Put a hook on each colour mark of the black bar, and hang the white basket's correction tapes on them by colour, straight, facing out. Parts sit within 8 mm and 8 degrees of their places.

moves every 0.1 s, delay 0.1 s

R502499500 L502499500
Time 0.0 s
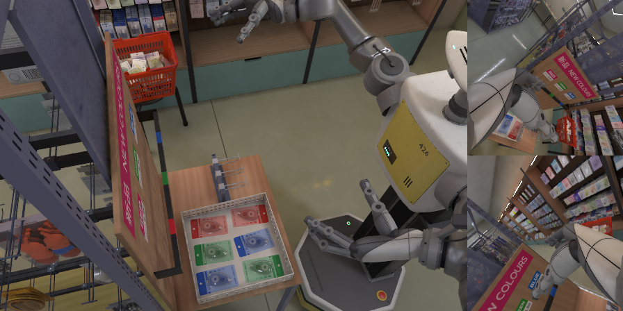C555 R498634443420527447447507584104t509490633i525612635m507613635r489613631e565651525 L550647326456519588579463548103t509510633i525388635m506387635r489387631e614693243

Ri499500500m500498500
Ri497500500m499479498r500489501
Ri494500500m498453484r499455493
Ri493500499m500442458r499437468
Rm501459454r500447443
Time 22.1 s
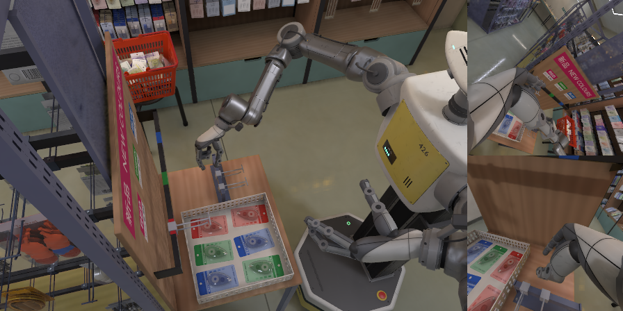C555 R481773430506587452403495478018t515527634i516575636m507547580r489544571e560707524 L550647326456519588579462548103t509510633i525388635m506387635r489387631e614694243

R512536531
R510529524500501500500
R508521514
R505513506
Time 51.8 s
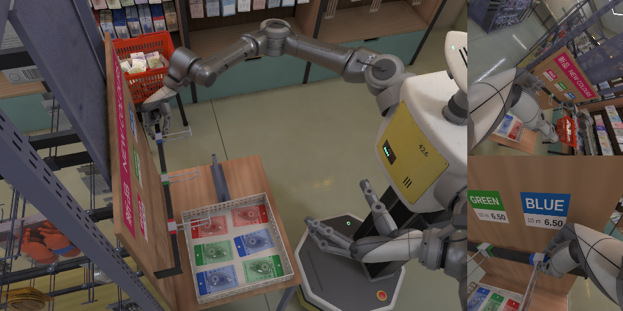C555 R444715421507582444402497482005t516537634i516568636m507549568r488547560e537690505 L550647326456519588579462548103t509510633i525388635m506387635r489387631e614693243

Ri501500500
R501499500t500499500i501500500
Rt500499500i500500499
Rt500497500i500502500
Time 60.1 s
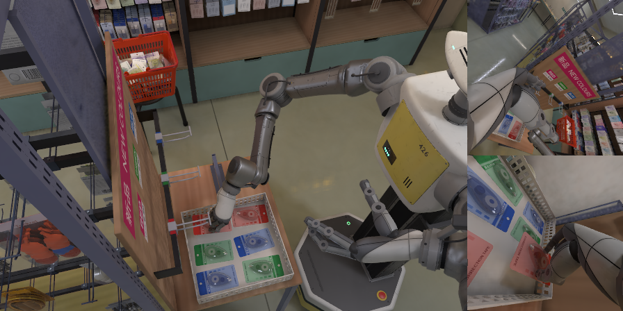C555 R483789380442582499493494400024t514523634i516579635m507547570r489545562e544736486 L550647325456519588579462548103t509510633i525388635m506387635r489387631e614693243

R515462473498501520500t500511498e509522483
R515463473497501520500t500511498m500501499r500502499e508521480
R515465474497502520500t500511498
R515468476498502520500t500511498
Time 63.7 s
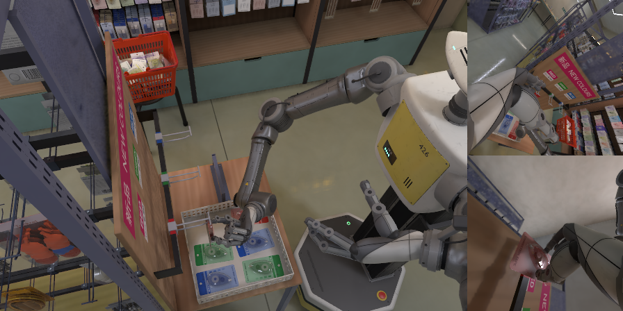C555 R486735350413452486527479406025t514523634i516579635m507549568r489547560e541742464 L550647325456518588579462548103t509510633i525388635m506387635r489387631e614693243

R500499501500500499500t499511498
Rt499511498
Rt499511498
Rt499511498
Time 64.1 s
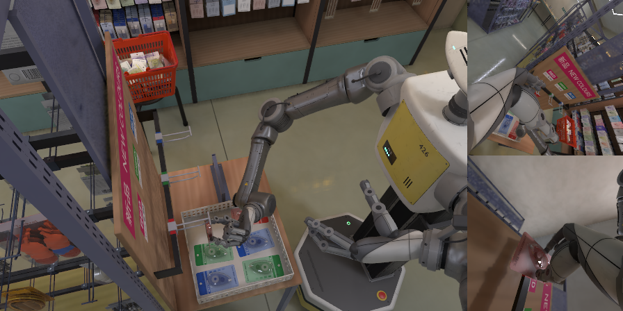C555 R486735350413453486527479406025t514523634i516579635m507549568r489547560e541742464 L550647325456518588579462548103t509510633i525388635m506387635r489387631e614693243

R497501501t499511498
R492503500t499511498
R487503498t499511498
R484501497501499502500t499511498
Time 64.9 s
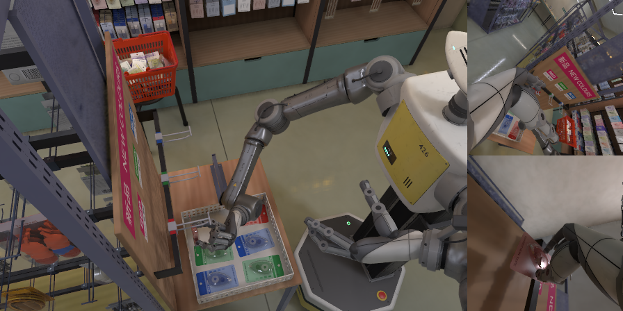C555 R475737348416448485528482406025t514523634i516579635m507549568r489547560e536737457 L550647325456519588579462548103t509510633i525388635m506387635r489387631e614693243

R493501500t499511498
R497503500500500500500t499511498
Rt499511498
Rt499511498
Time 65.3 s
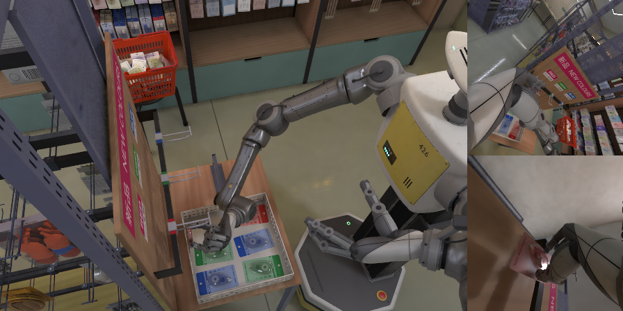C555 R472738347416447485529482406025t514523634i516579635m507549568r489547560e536736455 L550647325456519588579463548103t509510633i525388635m506387635r489387631e614693243

Rt499511498
Rt499511498
Rt499508499i501492499
R501500502t500503500i501497500
Rt500499500i500501500
hold
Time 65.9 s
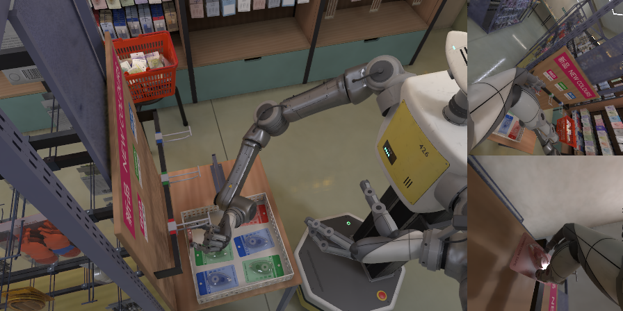C555 R472738347416447485529482406026t514522634i516580636m507549568r489547560e536736455 L550647325456518588579462548103t509510633i525388635m506387635r489387631e614693243

Rt500499500i500501500
hold
Rt500497500i500503500
Rt499495500i500505500m500499504r500498503
Rm500499506r500497507
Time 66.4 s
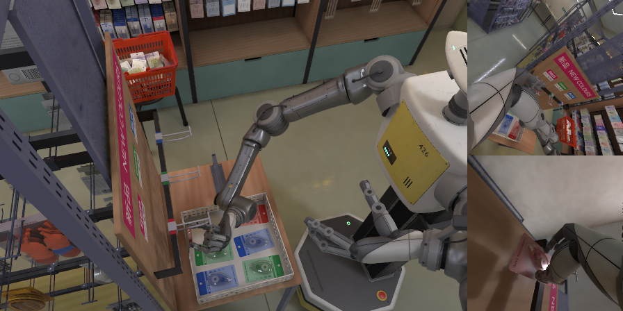C555 R472738347416447485529482406030t513519634i516583636m507549568r489547560e536736455 L550647325456518588579462548103t509510633i525388635m506387635r489387631e614693243

Ri500503500m500500506r500497507
Rm500500507r500499506
Rt500499500m500500506r500500505
R502499502m500499505
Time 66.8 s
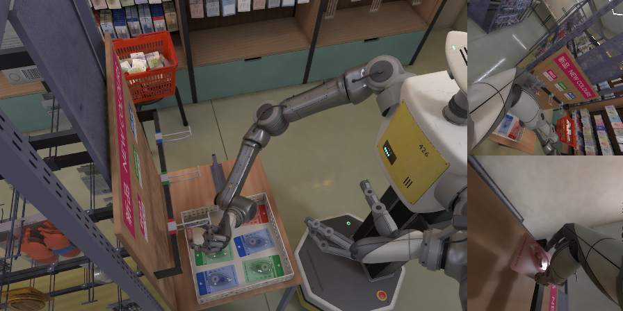C555 R472738347416447485529482406035t513516634i516586636m507548576r489544568e536736455 L550647325456518588579462548103t509510633i525388635m506387635r489387631e614693243

R508499503r500500502
R515499505
R520499506
R522499506500500500500
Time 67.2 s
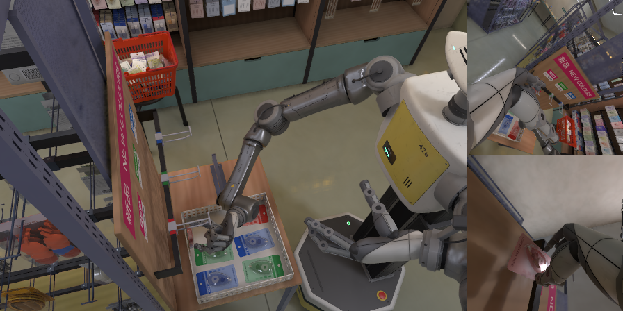C555 R476738348416448485528482406035t513515634i516586636m507547580r489544571e537738459 L550647325456518588579462548103t509510633i525388635m506387635r489387631e614693243

R517502505501500496500
R510505504501501492500
R506511505502501488500
R506516505503500485500
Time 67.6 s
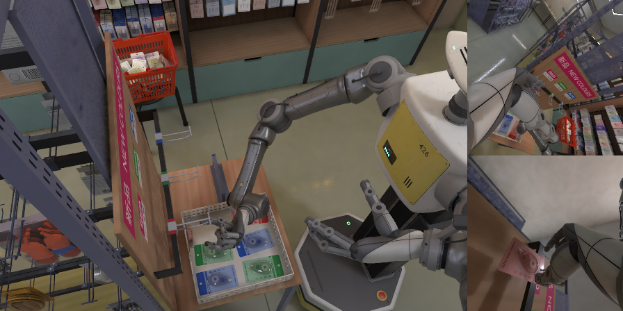C555 R482740350412455485526481405035t513515634i516586636m507547580r489544571e541742463 L550647325456518588579462548103t509510633i525388635m506387635r489387631e614693243

R505519506503500483500e509509509
R504520506502501482500e509509507
R503522505503501482500
R502522505503500482500
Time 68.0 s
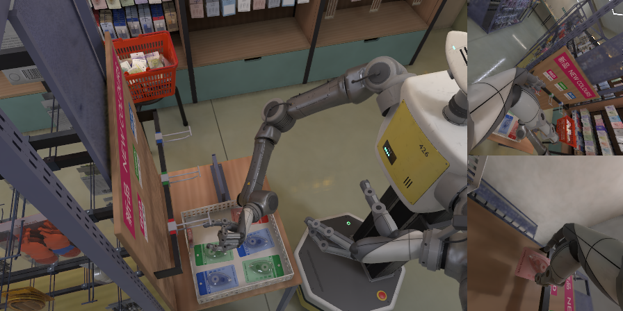C555 R483750352403480484520479404035t513515634i516586636m507547580r489544571e546747467 L550647325456518588579462548103t509510633i525388635m506387635r489387631e614693243

R501522505503500482500
R501523506503500482500
R501524506503500482500
R501524506503500481500e500499504
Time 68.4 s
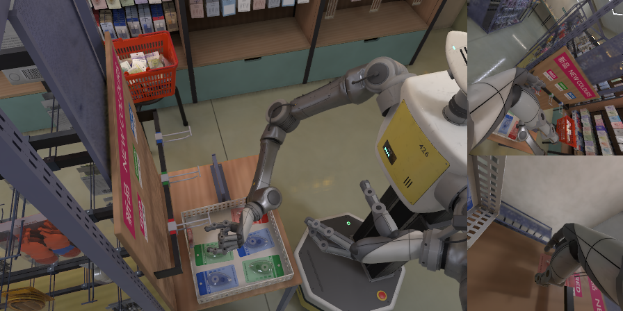C555 R483762353402508484514479403035t513515634i516586636m507547580r489544571e549750469 L550647325456518588579462548103t509510633i525388635m506387635r489387631e614693243

R502524506503499482500e495494504
R503525506504499482500
R504526507504500481500
R504525508504501481500
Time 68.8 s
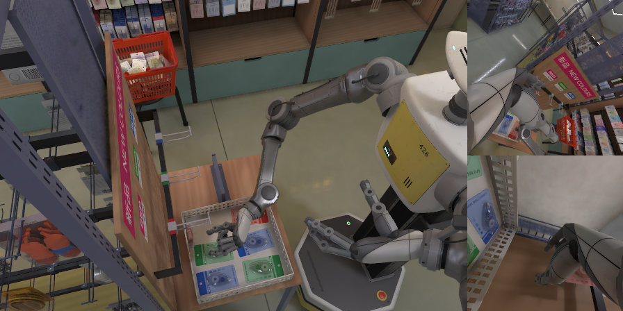C555 R484775355408535484510481402035t513515634i516586636m507547580r489544571e547747472 L550647325456519588579462548103t509510633i525388635m506387635r489387631e614693243

R504524507504502482500
R504525507505502482500
R503524507505502482500
R503523506505502482500e481477495
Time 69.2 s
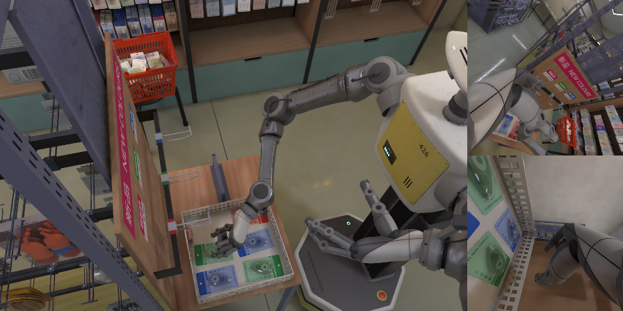C555 R486787358420560489503486401035t513515634i516586636m507547580r489544571e542741472 L550647325456518588579462548103t509510633i525388635m506387635r489387631e614693243

R502523506505502481500
R501522506505502481500
R500519505504501483500
R499515504504501485500
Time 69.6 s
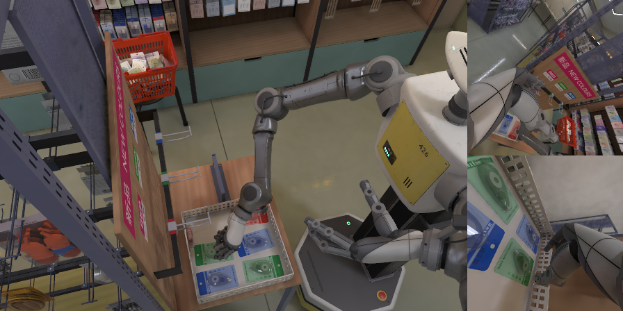C555 R487798361439579496497493400035t513515634i516586636m507547580r489544571e535731469 L550647325456519588579462548103t509510633i525388635m506387635r489387631e614693243

R499510503503501489500
R499505501502501493500
R500502501501500496500
hold
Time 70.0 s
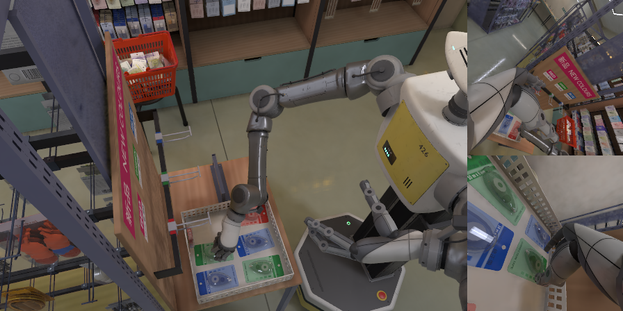C555 R487803361451587500495497400035t513515634i516586636m507547580r489544571e531726466 L550647325456518588579462548103t509510633i525388635m506387635r489387631e614693243

hold
hold
R498502501499501500500t500502500i500498500
R496506500t500503500i500495500
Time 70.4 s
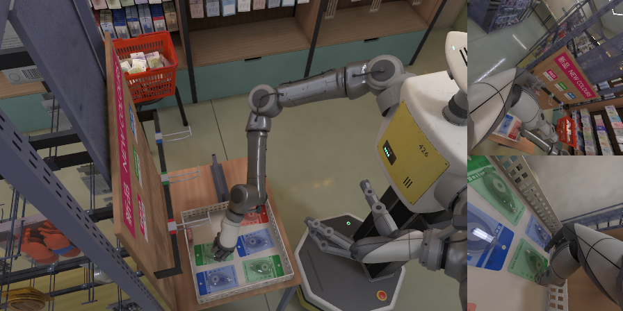C555 R487803361452588499496497400035t513515634i516586636m507547580r489544571e531726465 L550647325456519588579462548103t509510633i525388635m506387635r489387631e614693243

R495509500t500500499i500499500
R495510500t500501500i500498500
R495510501i500501500
R496507501
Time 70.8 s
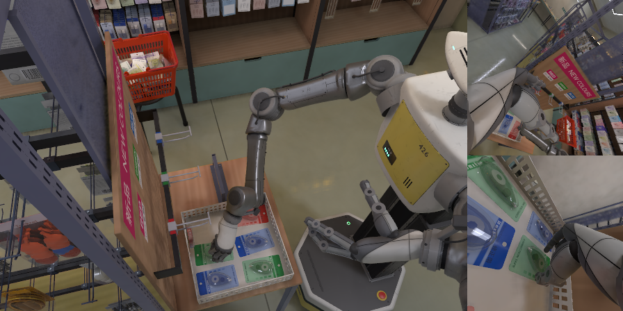C555 R484807361452588499495496400032t513517634i516584636m507547580r489544571e532729463 L550647325456519588579462548103t509510633i525388635m506387635r489387631e614693243

R498503501i500501500
hold
hold
Rt500501500i500498500
R501500501t501504500i500495500
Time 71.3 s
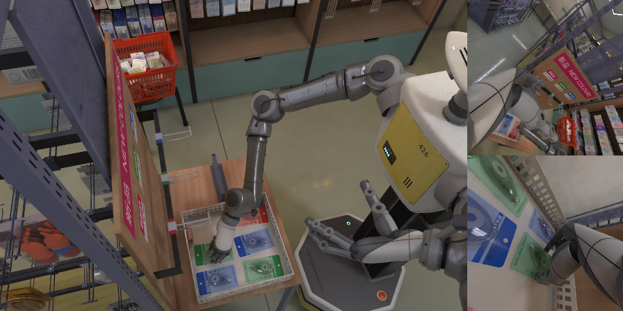C555 R483809361452588499495496400032t513517634i516584636m507547580r489544571e533730463 L550647325456518588579462548103t509510633i525388635m506387635r489387631e614693243

Ri500495500
Rt501504500i500495500
Rt501504500i500499500
hold
Ri501495499
Rt500507499i501490498m500500497r500500498
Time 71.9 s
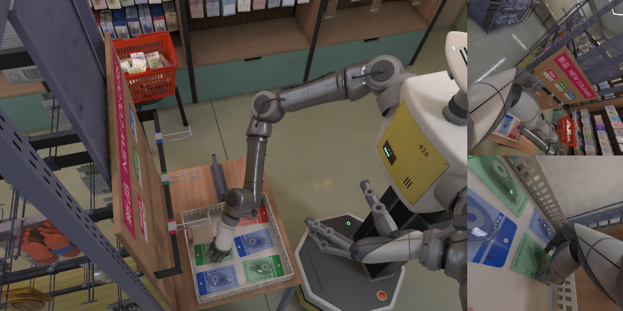C555 R483809361452588499495496400026t514521634i516581636m507547580r489544571e533730463 L550647325456518588579462548103t509510633i525388635m506387635r489387631e614693243

R501499501t500510498i501486498r500500497
R502494502t500511498i501488498m500500496r500500497
R504487502t501512498i501488498m500500497r500500497
R505478502t501513498m500500497r500500497
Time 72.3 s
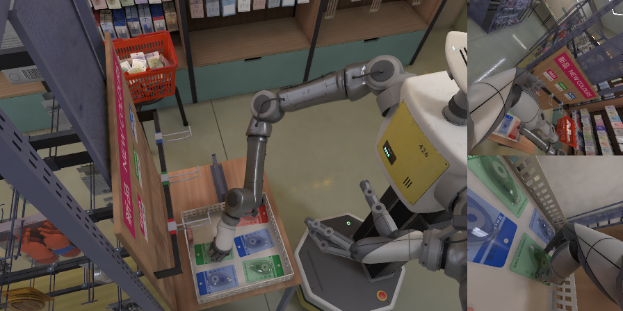C555 R484807361452588499495496400025t514521634i516577635m507547576r489544568e532729464 L550647325456518588579462548103t509510633i525388635m506387635r489387631e614693243

R506472503t501512498m500500497r500500497
R505475503499500502500t501512498m500500497r500500497
R505481502499500505500t500508499i501493499m500500497r500501497
R505482503499500509500t500509498i501491498m500500497r500501497
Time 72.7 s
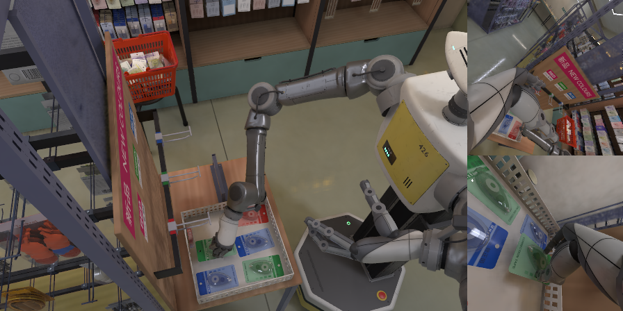C555 R486798362450586499495495400024t514522634i516577635m507547572r489544564e531725468 L550647325456518588579462548103t509510633i525388635m506387635r489387631e614693243

R506479504498500513500t500506499i501495499m500501497e508510511
R506477506498501517500t500506499m500501499r500501499e511514513
R506475507497501519500t500507499i501494499r500501500e513516512
R506475507497501519500t500508499i501492499e513516511
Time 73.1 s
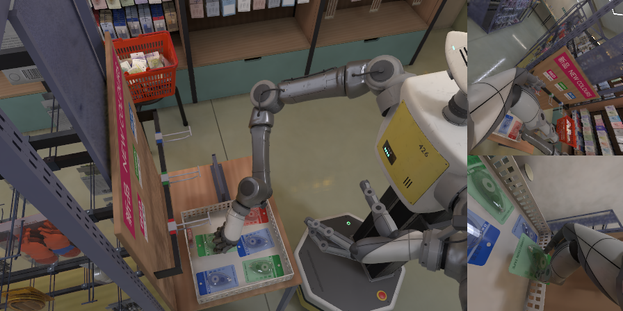C555 R487788363433574497495492400025t514521634i516578635m507548570r489545562e535729474 L550647325456518588579462548103t509510633i525388635m506387635r489387631e614693243

R506475507498501519500t501510499i501491499m500500499r500501499
R505475507498501519500t501511498i501490498
R504475508497501519500t501512498i501489498m500501498
R504475510497500519500t500512498
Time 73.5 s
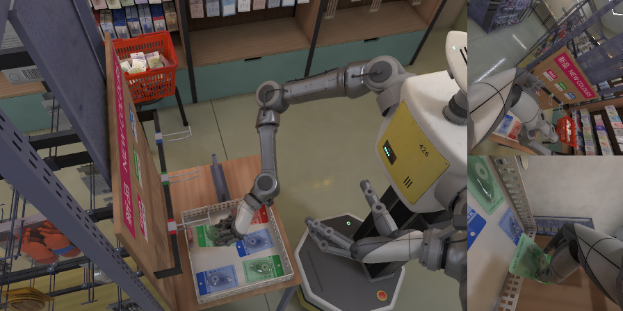C555 R489776366415553496497487401024t514522634i517577635m507548569r489546561e540735478 L550647325456518588579462548103t509510633i525388635m506387635r489387631e614693243

R504475510497499520500t500511498
R504475510497499520500t500511498e509506511
R504476511496498519500t500511498e507503511
R504475511496498519500t500511498i501489498
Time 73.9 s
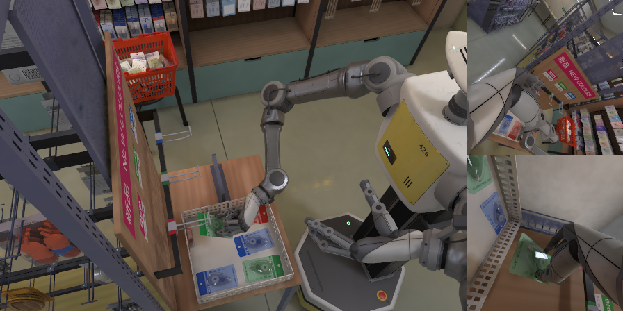C555 R490764369404527493502483402025t514522634i516577635m507549568r489547561e544738484 L550647325456518588579462548103t509510633i525388635m506387635r489387631e614693243

R503476511496498519500t500511498
R502475511496498519500t500511498
R502476511496498519500t500511498
R502476510496498519500t500511498e497492506
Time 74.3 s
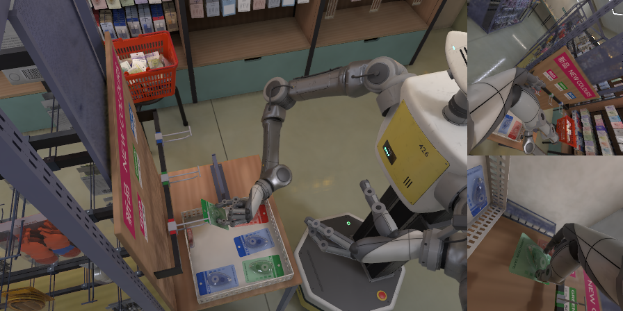C555 R491753374401500489511479403025t514522634i516577635m507549568r489547561e547738488 L550647325456519588579462548103t509510633i525388635m506387635r489387631e614693243

R502476510496498518500t500511498e495489505
R501476510496498518500t500511498e495489504
R500476510496498518500t500511498e494489503
R499478510497499517500t500511498e493489501
